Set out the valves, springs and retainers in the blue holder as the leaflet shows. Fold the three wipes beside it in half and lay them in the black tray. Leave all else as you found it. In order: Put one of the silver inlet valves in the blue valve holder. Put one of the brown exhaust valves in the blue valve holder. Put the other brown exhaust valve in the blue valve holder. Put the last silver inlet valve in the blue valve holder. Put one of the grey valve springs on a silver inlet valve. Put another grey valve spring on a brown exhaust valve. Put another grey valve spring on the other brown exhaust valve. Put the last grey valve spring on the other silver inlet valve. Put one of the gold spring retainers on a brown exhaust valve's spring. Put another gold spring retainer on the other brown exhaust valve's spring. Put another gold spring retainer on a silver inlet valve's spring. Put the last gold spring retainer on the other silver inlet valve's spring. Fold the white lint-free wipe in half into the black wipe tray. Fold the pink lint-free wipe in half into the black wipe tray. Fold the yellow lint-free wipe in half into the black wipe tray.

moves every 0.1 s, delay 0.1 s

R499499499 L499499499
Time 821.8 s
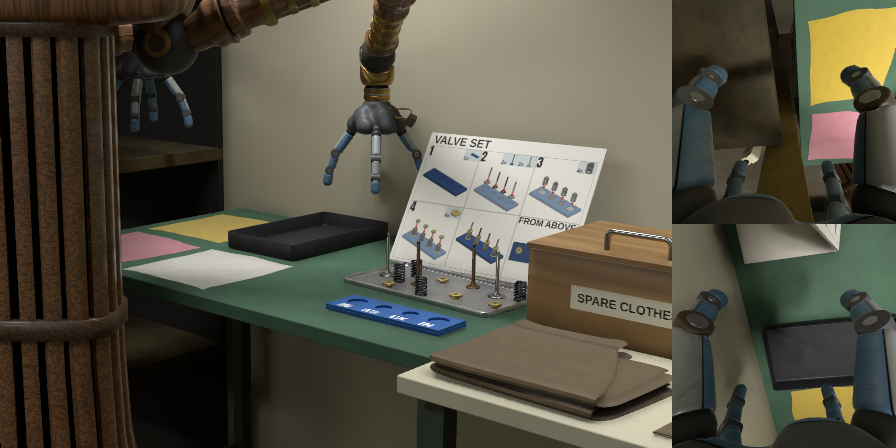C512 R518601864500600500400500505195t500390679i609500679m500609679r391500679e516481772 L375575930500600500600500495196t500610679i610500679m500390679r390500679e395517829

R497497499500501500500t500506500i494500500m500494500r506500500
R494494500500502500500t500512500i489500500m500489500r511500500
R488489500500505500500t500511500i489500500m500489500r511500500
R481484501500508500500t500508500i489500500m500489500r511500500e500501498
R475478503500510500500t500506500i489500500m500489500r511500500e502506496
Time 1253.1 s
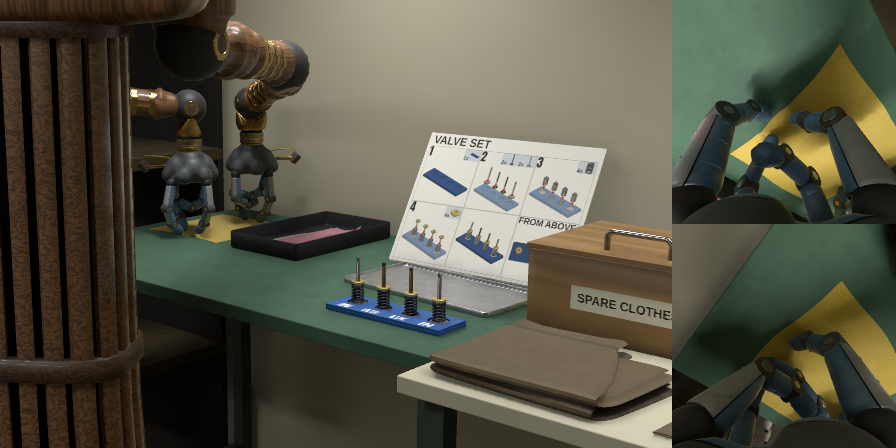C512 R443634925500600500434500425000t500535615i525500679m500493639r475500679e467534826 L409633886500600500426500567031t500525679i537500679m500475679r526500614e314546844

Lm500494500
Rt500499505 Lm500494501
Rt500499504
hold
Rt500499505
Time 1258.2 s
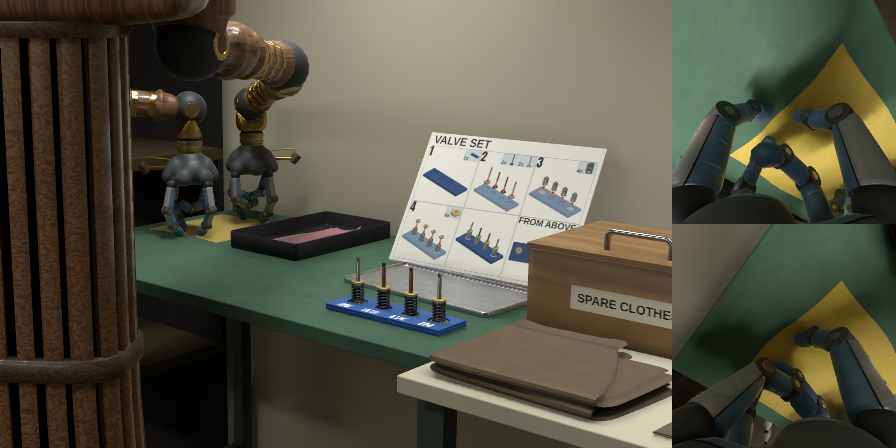C512 R443634925500600500433500425000t500534614i533500679m500493639r467500679e466535826 L409634886500600500426500567044t500531679i537500679m500467679r526500614e314547844

Rt500500507
hold
Li499500500m500499500
hold
Rt500499505
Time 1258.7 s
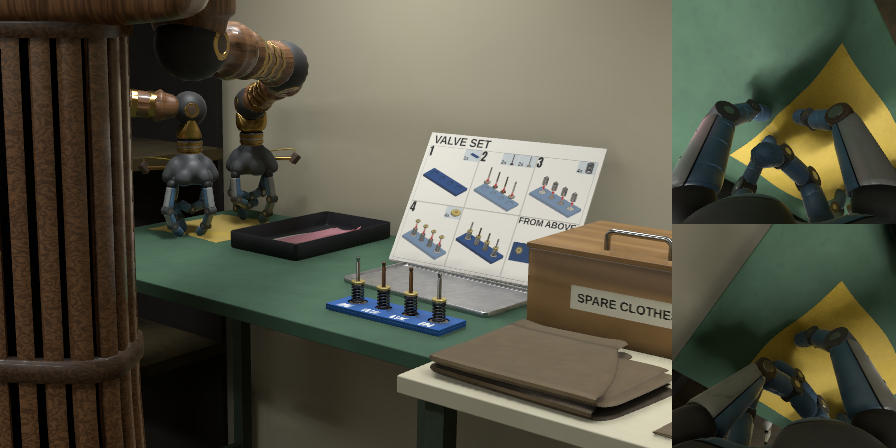C512 R443634925500600500433500425000t500535615i533500679m500493639r467500679e466535826 L409634886500600500426500567042t500531679i538500679m500470678r526500614e314547844

Rt500499504 Li498500500
hold
Rt500499505 Li498501500
Rt500499506 Lt500497501m500504501
Rt500499507 Lm500504500
Rt500500507 Lt500497500m500504500
Li501500500m500504499
Lm500502500
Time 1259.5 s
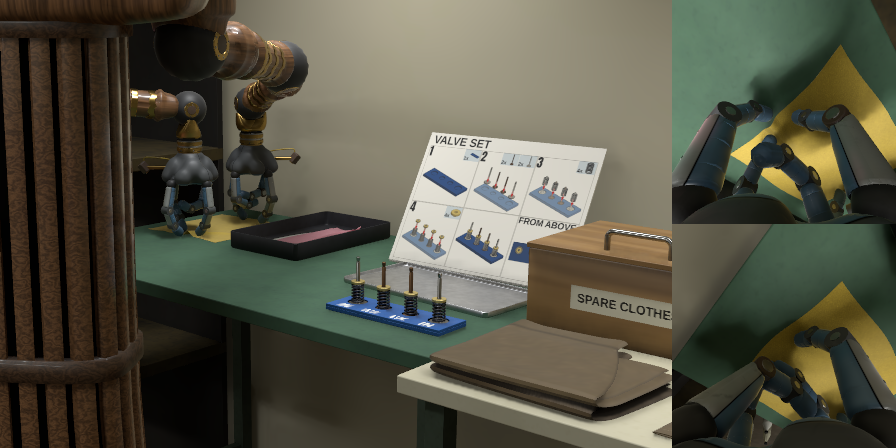C512 R443634925500600500434500425000t500535615i533500679m500493639r467500679e466535826 L409634886500600500425499567037t500528679i536501679m500472679r526500614e314547844

Rt500499505
Rt500498504
hold
Rt500499505
Rt500500506
Rt500500507
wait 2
Ri494500500r505500500
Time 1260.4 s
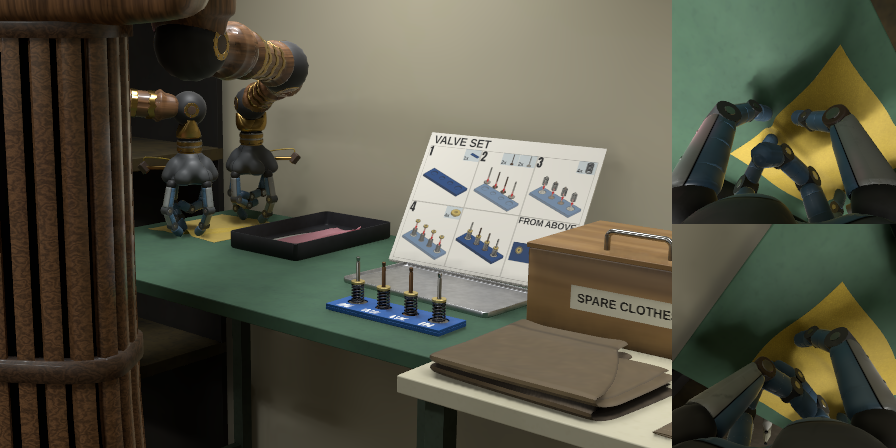C512 R443634925500600500434500425000t500535615i533500679m500493639r467500679e466535826 L409634886500600500425499567036t500528679i537501679m500473679r526500614e314547844

Rt500499505
Rt500499504r505500500
hold
Rt500499505
Rt500499506
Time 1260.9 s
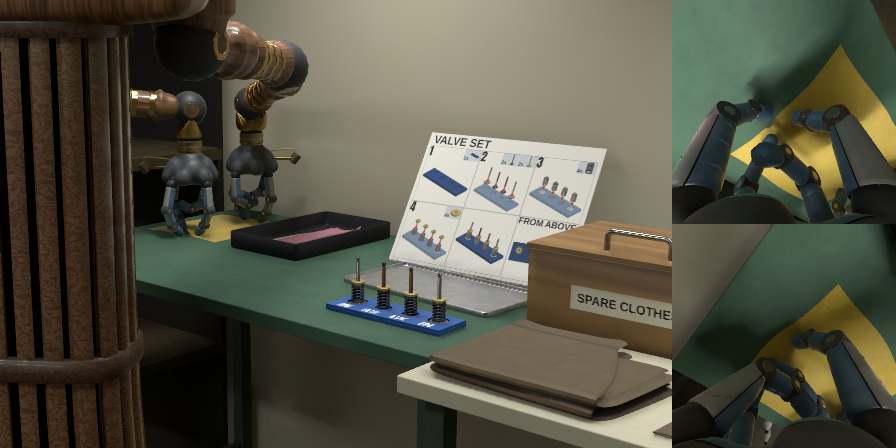C512 R443634925500600500434500425000t500535615i528500679m500493639r473500679e466535826 L409634886500600500425499567036t500528679i537501679m500473679r526500614e314547844

Rt500499507
Rt500500507
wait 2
Rt500499505
Rt500498504
Lt500494500m500504500
Rt500499505
Rt500500506
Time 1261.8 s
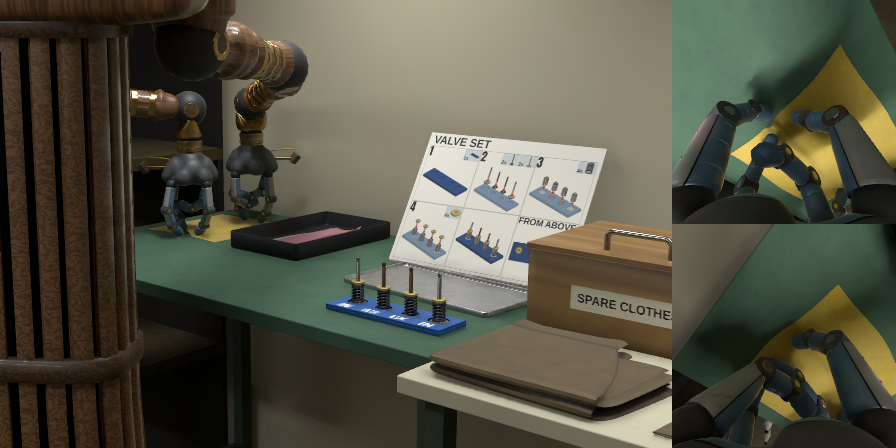C512 R443634925500600500434500425000t500534614i528500679m500492639r473500679e466535826 L409634886499600501425499567031t500526680i537501679m500476679r526500614e314547844

Rt500500507
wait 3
Rt500499505 Lm500501500
Rt500499504
hold
Rt500499505
Rt500499506
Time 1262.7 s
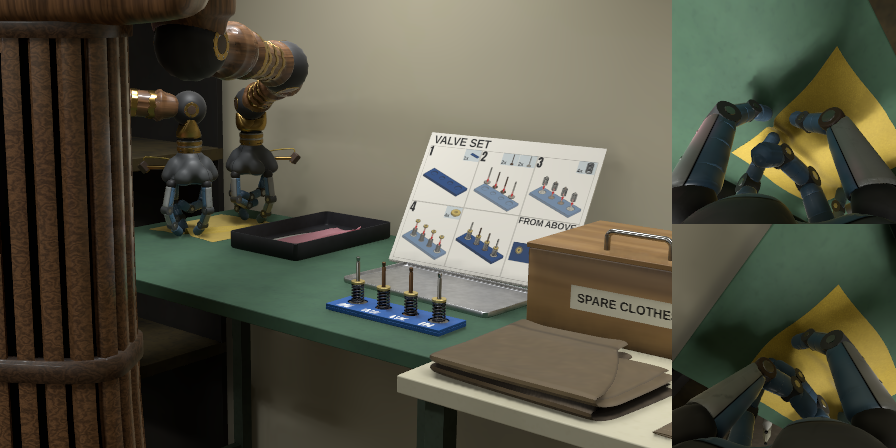C512 R443634925500600500434500425000t500535615i528500679m500493639r473500679e466535826 L409634886499600501425499567028t500525680i537501679m500478679r526500614e314547844

Rt500499507
Rt500500507r502500500
Ri494500500r505500500
hold
Rt500499505
Rt500498504
hold
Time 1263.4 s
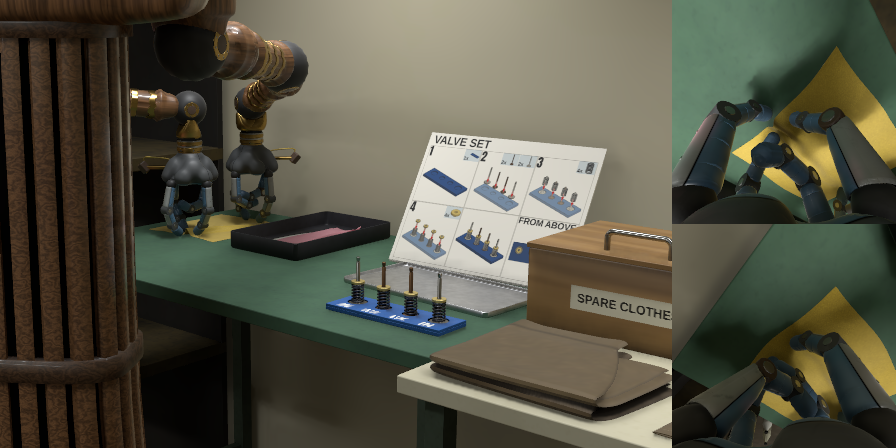C512 R443634925500600500433500425000t500535615i524500680m500493639r477500679e466535826 L409634886499600501425499567027t500524680i537501679m500478679r526500614e314547844

Rt500499505
Rt500500506
Rt500500507
hold
hold
Rt500499507 Lt500495499m500503500
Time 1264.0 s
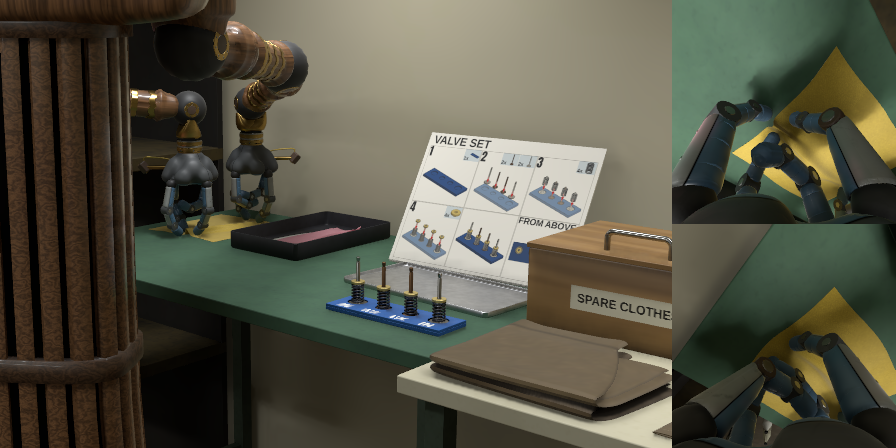C512 R443634925500600500434500425000t500535615i524500680m500493639r478500679e466535826 L409634886499600501425499567027t500524680i537501679m500478679r526500614e314547844

Rt500499505
Rt500499504 Lt500496499
hold
Rt500499505
Rt500499506
hold
Rt500500507
hold
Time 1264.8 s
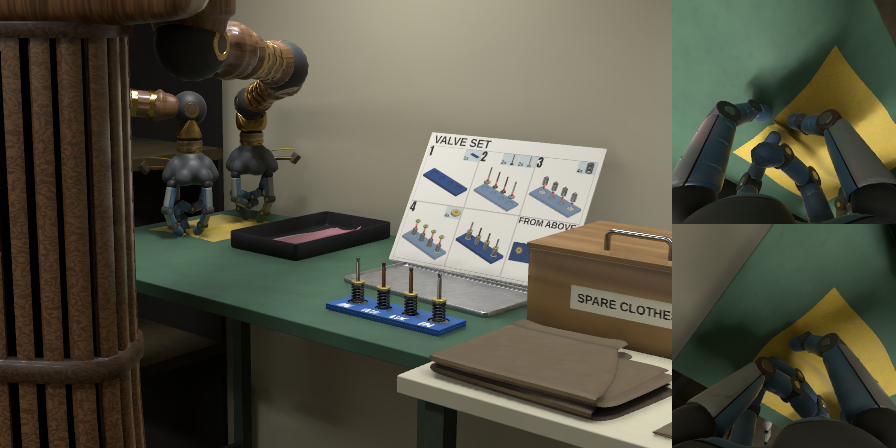C512 R443634925500600500433500425000t500535614i523500679m500493639r478500679e466535826 L409634886500600500426500567020t500520679i537501679m500480679r526500614e314547844

hold
Rt500499505
Rt500498504
Ri497500499r502500500
Rt500499505
Rt500500506r502500500
Rt500500507
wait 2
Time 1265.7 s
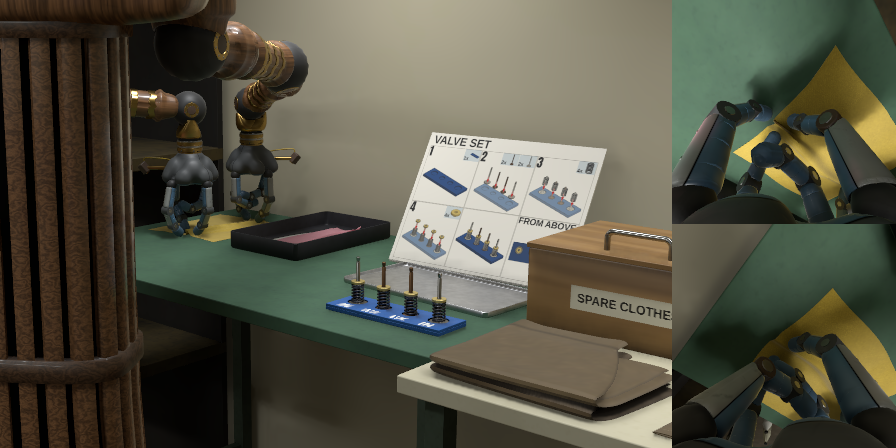C512 R443634925500600500434500425000t500535615i521500679m500493639r480500679e466535826 L409634886500600500426500567021t500520679i537501679m500480679r526500614e314547844

Rt500499507
Rt500499505
Rt500499504
hold
Rt500499505
Rt500499506
Rt500499507
Rt500500507
R499498499
R498496499
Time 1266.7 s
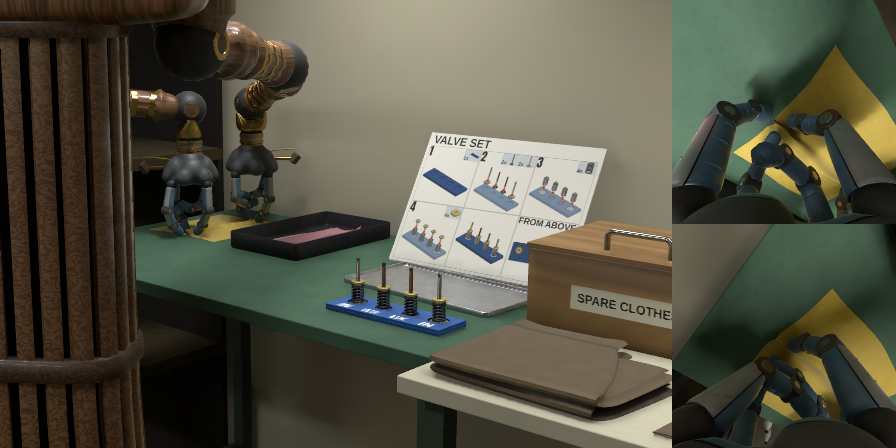C512 R443634925500600500434500425000t500535615i521500679m500493639r480500679e466535826 L409634886500600500426500567021t500520679i537501679m500480679r526500614e314547844

R498495499499500499500t500499505
R498496500t500498504
R498497499
R499498498t500499505
Rt500500506
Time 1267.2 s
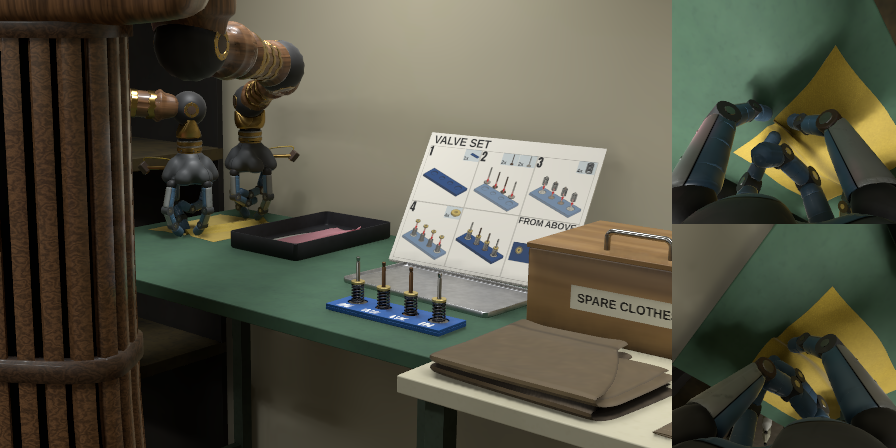C512 R443633925501600499434500425000t500534614i521500679m500493639r480500679e464534826 L409634886500600500426500567021t500520679i537501679m500480679r526500614e314547844

Rt500500507
Ri506500500r494500500
hold
Rt500499507i506500500r494500500
Rt500499505i506500500r494500500
Ri506500500r494500500
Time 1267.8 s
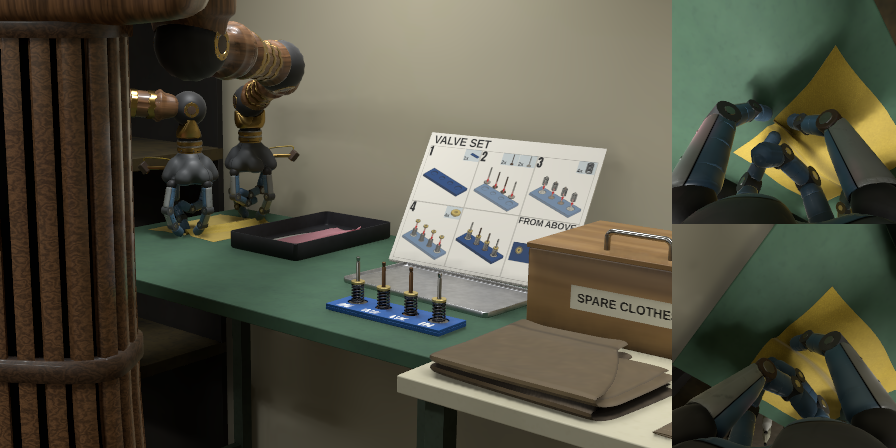C512 R443633925501600499434500425000t500535615i526500678m500493639r474500679e464534826 L409634886500600500426500567021t500520679i537501679m500480679r526500614e314547844

Ri507500500r493500500
Ri506500500r494500500
Rt500499506
Rt500499507
hold
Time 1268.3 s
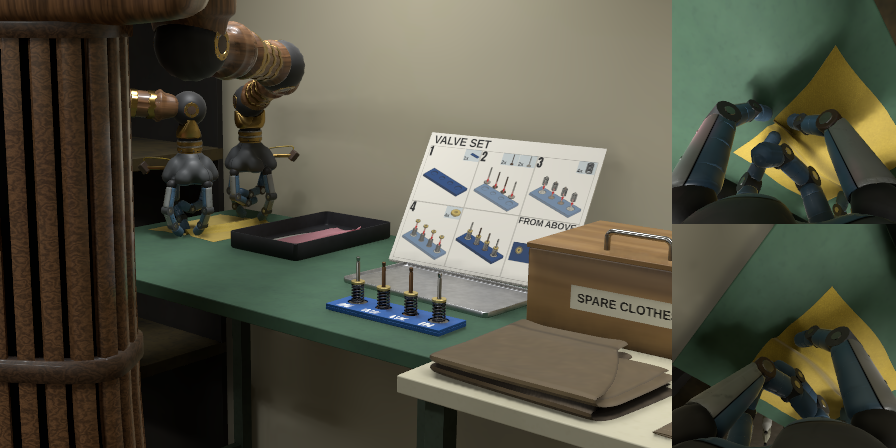C512 R443633925501600499434500425000t500535615i534500678m500493639r466500678e464534826 L409634886500600500426500567021t500520679i537501679m500480679r526500614e314547844

hold
R499500498
Rt500499504
R499501498
hold
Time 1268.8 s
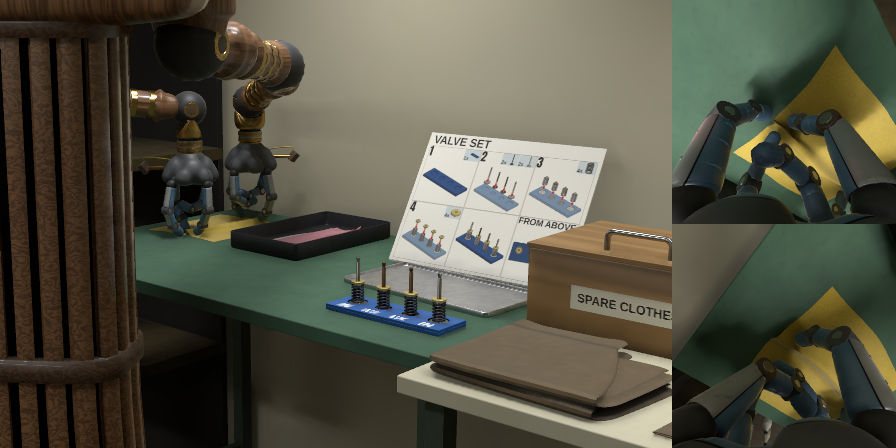C512 R443633925501600499434500425000t500535615i535500678m500493639r466500678e464535826 L409634886500600500426500567021t500520679i537501679m500480679r526500614e314547844

R499501498t500499505
Rt500499506
R499500499
Rt500500507
hold
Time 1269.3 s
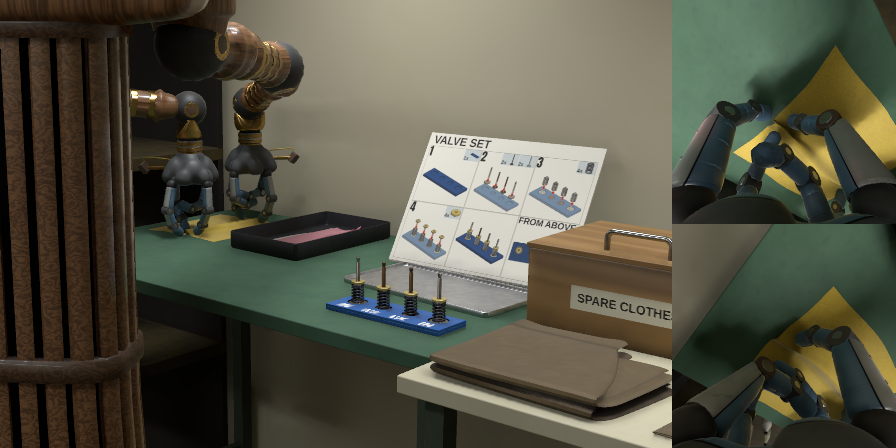C512 R443634925501600499434500425000t500535614i535500678m500492639r466500678e464535826 L409634886500600500426500567021t500520679i537501679m500480679r526500614e314547844

hold
Rt500499505i495500501r504500501
Rt500498504
Rr504500500
Rt500499505
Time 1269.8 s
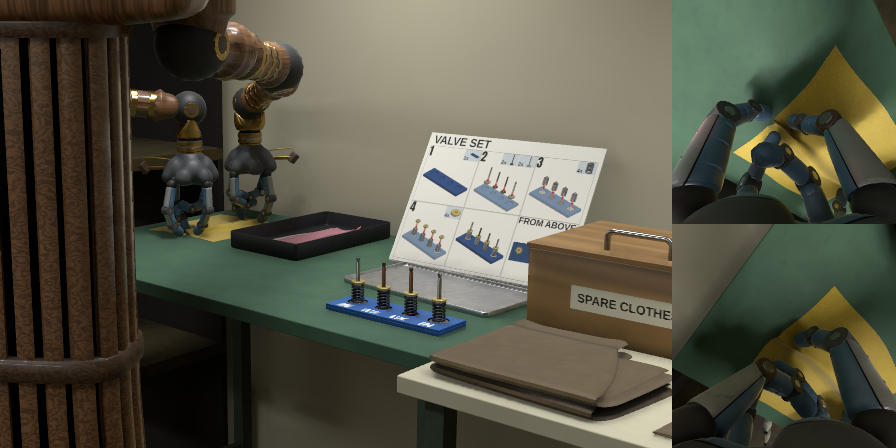C512 R442634925501600499434500425000t500535614i531500679m500493639r468500679e464535827 L409634886500600500426500567021t500520679i537501679m500480679r526500614e314547844

Rt500500506
R500499498t500500507
Rr501500500
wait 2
Rt500499505i495500500r506500500
Rt500499504
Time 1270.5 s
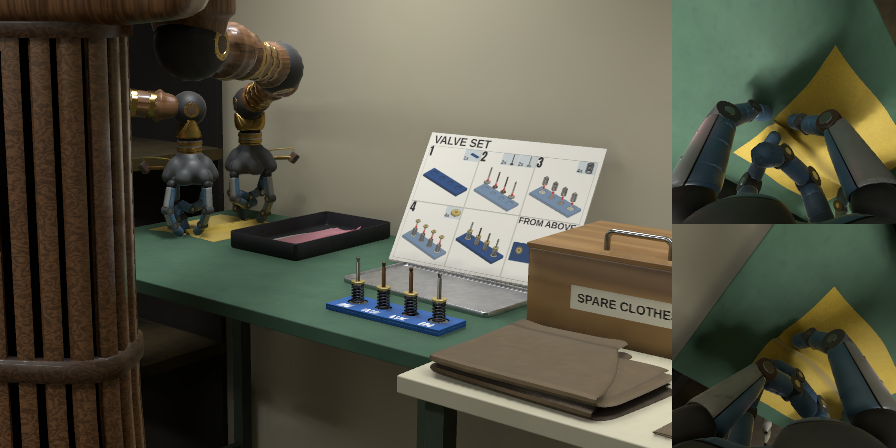C512 R443634925501600499434500425000t500535615i530500679m500493640r469500679e464535826 L409634886500600500426500567021t500520679i537501679m500480679r526500614e314547844

hold
Rt500499505
Rt500499506
Rt500499507
hold
hold
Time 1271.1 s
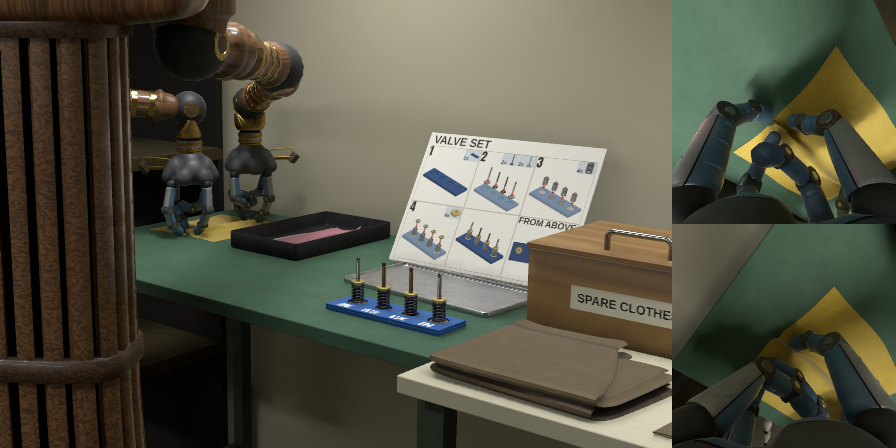C512 R443634925501600499434500425000t500535615i525500679m500493639r474500679e464535826 L409634886500600500426500567021t500520679i537501679m500480679r526500614e314547844

hold
Rt500499505
Rt500499504
hold
Rt500499505i495500499r506500499
Rt500500506r506500500
Rt500500507i495500500
hold
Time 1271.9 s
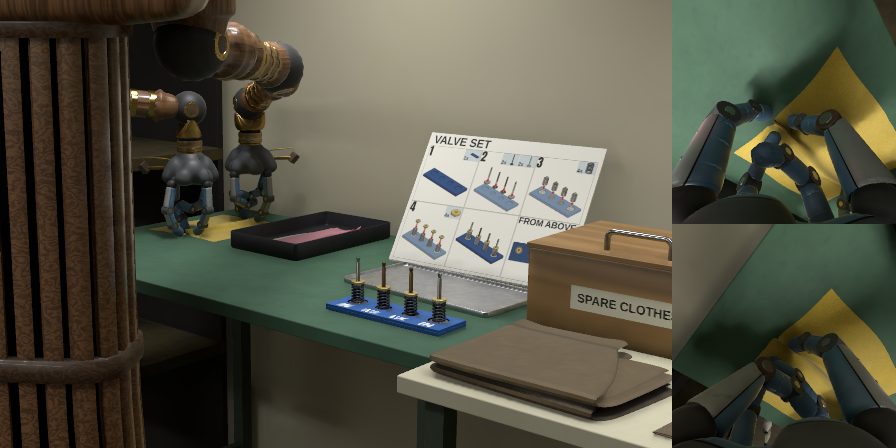C512 R442634925501600499434500425000t500535615i521500679m500493639r478500680e464535826 L409634886500600500426500567021t500520679i537501679m500480679r526500614e314547844

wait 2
Rt500499505
Rt500499504
hold
Rt500499505
Rt500499506
Rt500499507
hold
Lt500495500m500505500
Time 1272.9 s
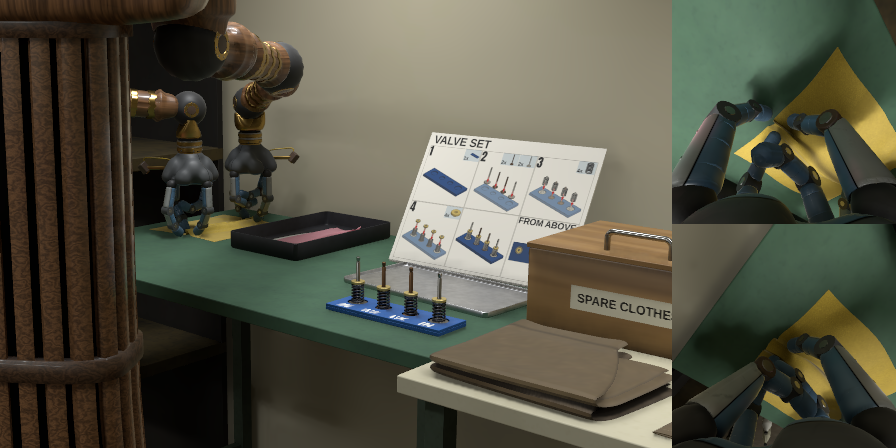C512 R442634925501600499434500425000t500535615i520500679m500493639r479500680e464535826 L409634886500600500426500567021t500520679i537501679m500480679r526500614e314547844

hold
Rt500499505
Rt500499504
hold
Rt500499505
Rt500499506
Rt500500507
hold
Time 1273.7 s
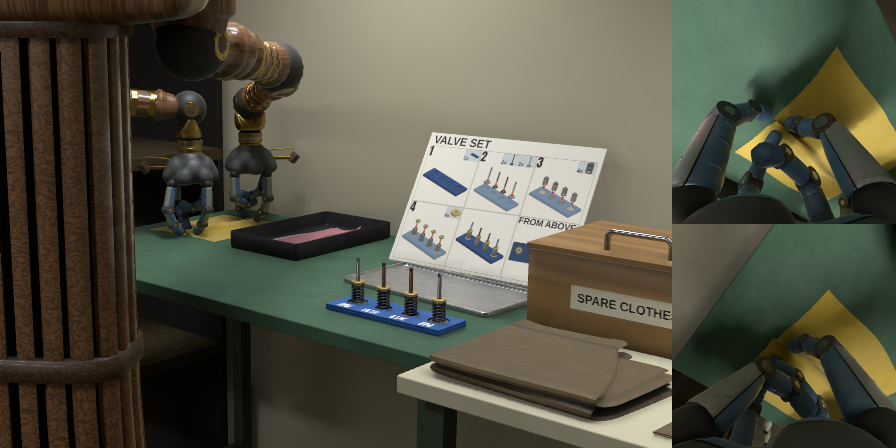C512 R443634925501600499434500425000t500535615i520500679m500492639r479500680e464535826 L409633886500600500426500567014t500515679i537501679m500482680r526500614e314547844

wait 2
Rt500499505
Rt500498504 L498501500
hold
Rt500499506 L498500499
hold
Rt500500507 L499500499m500502499
hold
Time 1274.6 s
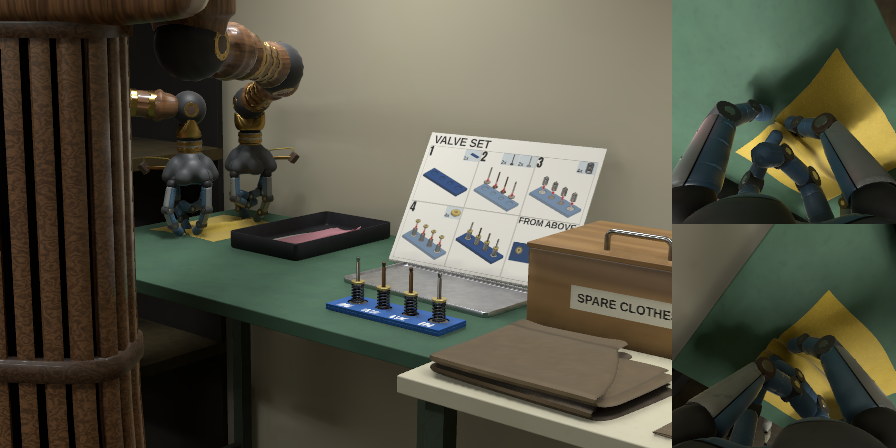C512 R442634925501600499434500425000t500535615i520500679m500493639r480500679e464535827 L409634886500600500426500567012t500515679i537501679m500484680r526500614e314547844

hold
Ri498500500r503500500
Rt500499505
Rt500499504
hold
Rt500499505r502500499
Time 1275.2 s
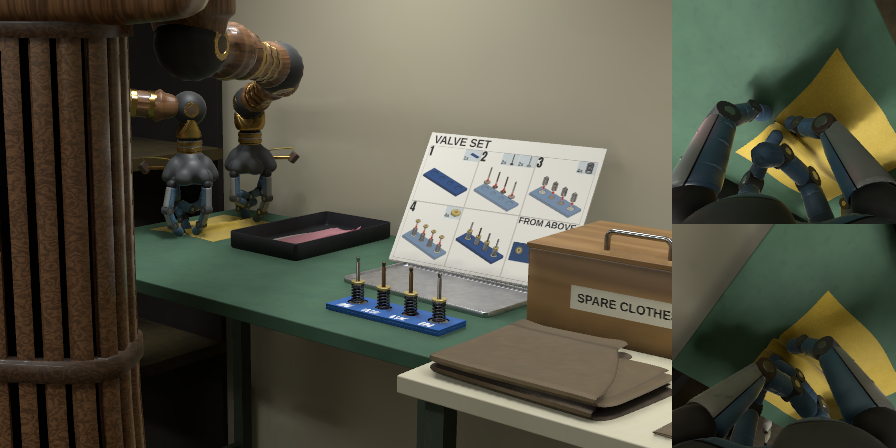C512 R442634925501600499434500425000t500535615i518500679m500493639r481500680e464535826 L409634886500600500426500567012t500515679i537501679m500484679r526500614e314547844

Rt500499506
Rt500499507
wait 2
Lt500497500m500504500
Rt500499505
Rt500499504
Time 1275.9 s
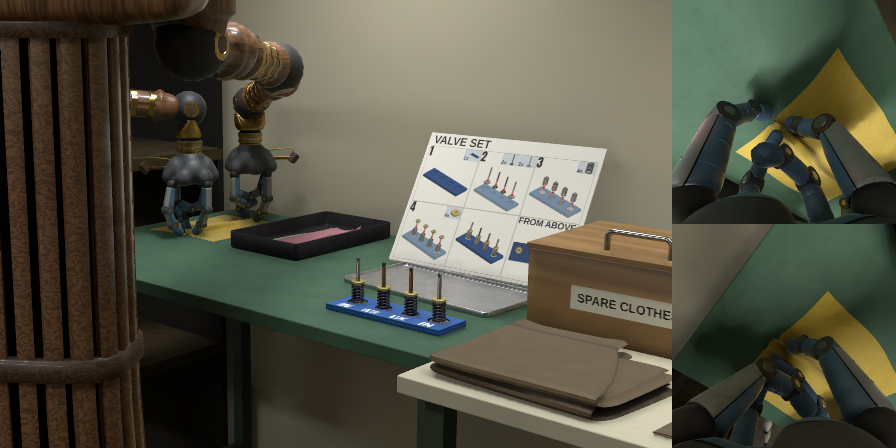C512 R443634925501600499434500425000t500535615i518500679m500493640r482500679e464535826 L409634886500600500426500567009t500514679i537501679m500485680r526500614e314547844

Lm500502499
Rt500499505
Rt500499506
Rt500500507
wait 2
Ri494500499r506500499
Rt500499505
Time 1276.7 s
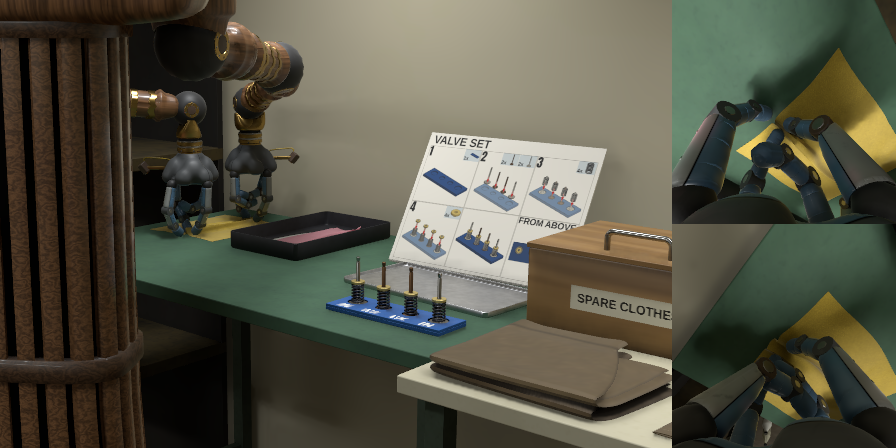C512 R443634925501600499434500425000t500535615i517500679m500493640r482500679e464535826 L409634886500600500426500567006t500512679i537501679m500487679r526500614e314547844

Ri496500500
Rr502500500
R499498498
Rt500499506
Rt500499507
hold
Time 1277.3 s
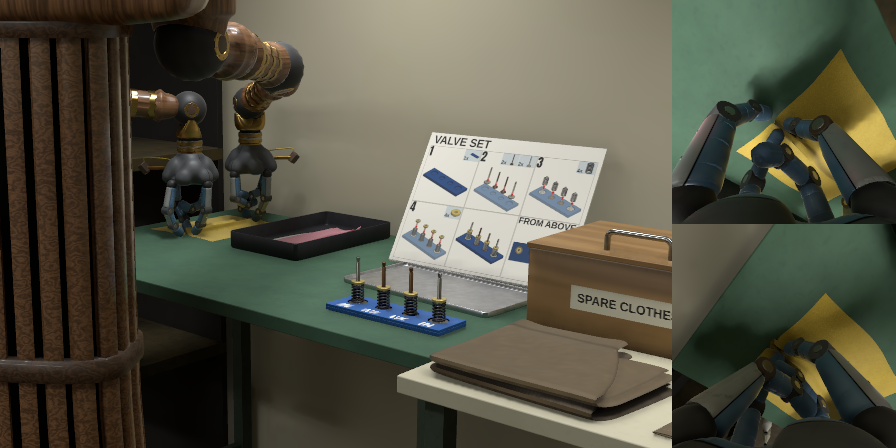C512 R443634925501600499434500425000t500535615i513500679m500493639r488500679e464535826 L409634886500600500426500567006t500512679i537501679m500487679r526500614e314547844

hold
Lt500493497m500508496
Rt500499505
Rt500499504
Li501499500
Rt500499505
Rt500499506
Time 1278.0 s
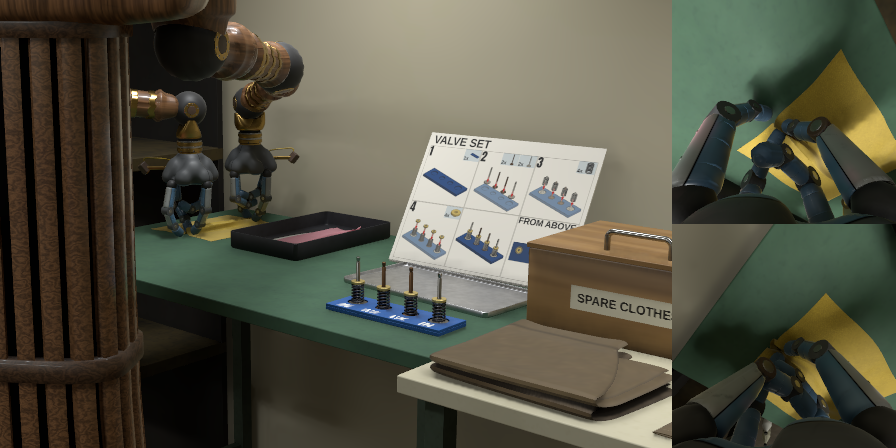C512 R443634925501600499434500425000t500535614i513500679m500493639r488500679e464535826 L409634886500600500426500567000t500509678i537500679m500490678r526500614e314547844

Rt500500507
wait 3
Rt500499505
Rt500498504
hold
Rt500499505
Rt500500506
Rt500500507
R499499498
R499500498501500501500 L499500499
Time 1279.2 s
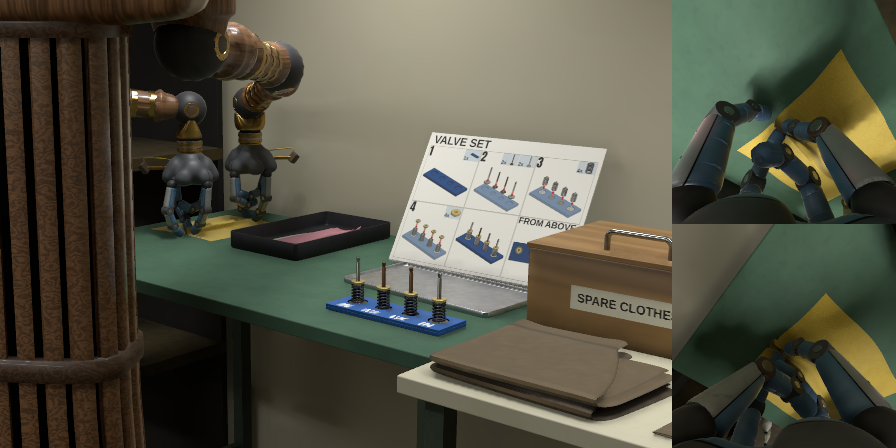C512 R443634925501600499434500425000t500535615i513500679m500493639r488500679e464535826 L409634886500600500426500567000t500509678i538500679m500490678r526500614e314547844

Rt500499507
Rt500499505 Li500501500
R499500498t500499504
Li499501500
Rt500499505
Rt500499506
Rt500499507
Lt500508501m500494501
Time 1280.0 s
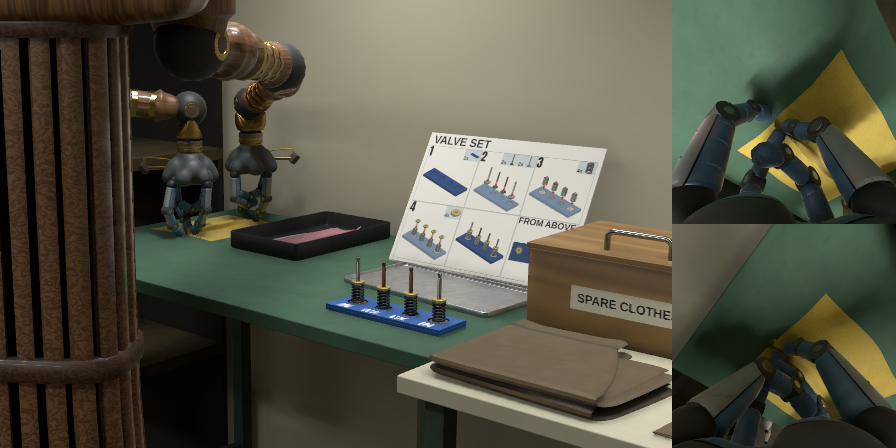C512 R443634925500600500434500425000t500535615i513500679m500493639r488500679e465535826 L409634886500600500426500567000t500509678i537500679m500490678r526500614e314547844

hold
Lt500509501
Rt500499504 Lt500506501m500494501
Li500501501
Li501501501
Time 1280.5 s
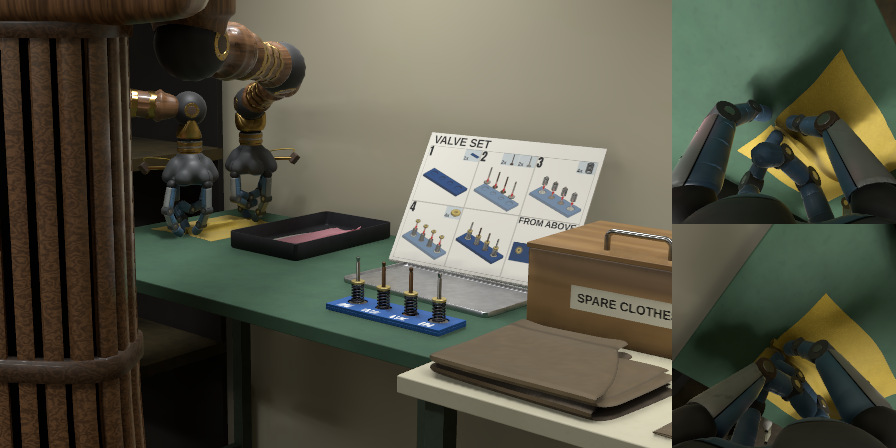C512 R443634925500600500434500425000t500535615i513500679m500493640r488500679e465535826 L409634886500600500426500567014t500518678i537500679m500484678r526500614e314547844

Rt500499505 Li501500501
Rt500500506 L499501499i502500500
Rt500500507 Li503500500m500498500
hold
Lt500500499i503499500
Lt500499499
Rt500499505 Lt500499498i501499500
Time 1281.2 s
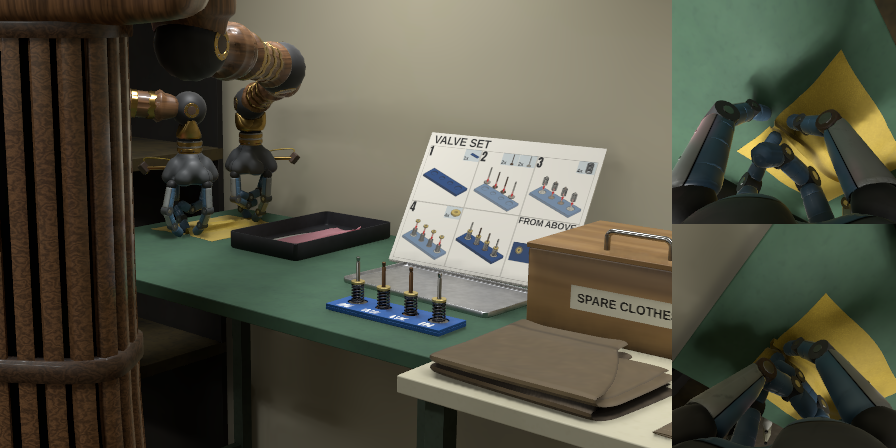C512 R443634925500600500434500425000t500535615i513500679m500493640r488500679e465535826 L409634886500600500426500567018t500519678i538500678m500481678r526500614e314547844

Ri506500501r494500501 L500500499t500501500
Lt500501501i499499501
hold
Rt500499506i505500501r495500501 Li497500502
Rt500499507 Li496500501
Ri504500500r497500500
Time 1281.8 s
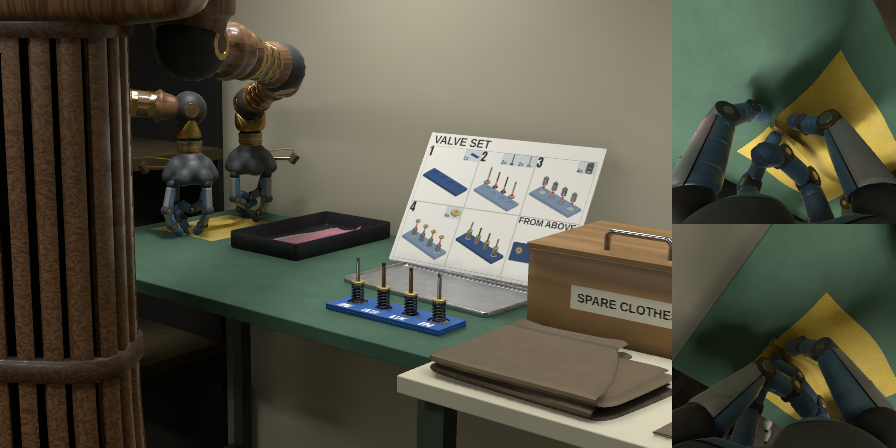C512 R442634925500600500434500425000t500535615i516500679m500493639r484500679e465535826 L409634886500600500426500567019t500520679i538500679m500481678r526500614e314547844

Li497500499
Li497500498
Rt500499505 Li499500498
Rt500499504r498500501 Li501500498
hold
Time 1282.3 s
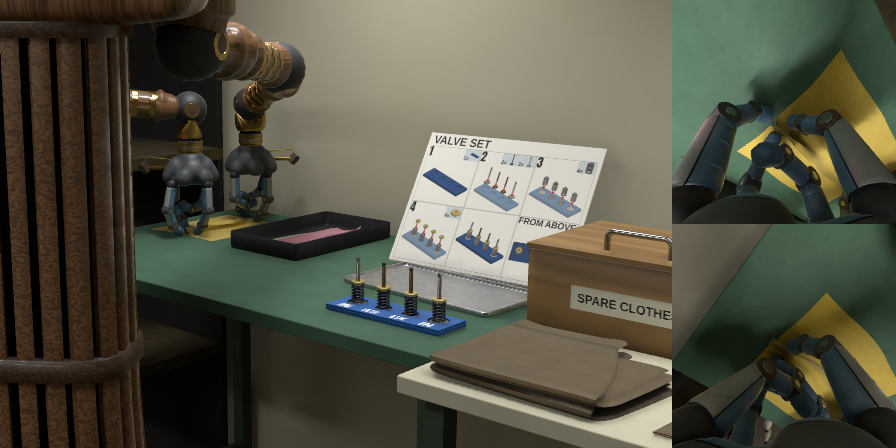C512 R442634925500600500434500425000t500535615i518500678m500493640r482500678e465536826 L409634886500600500426500567019t500520679i535500678m500481678r526500614e315547844

Rt500499505 Li502500501
Rt500499506 Lt500499500
Rt500500507 Lt500509500m500494500
hold
Ri501500501 Lt500509500m500493501
Lt500505500
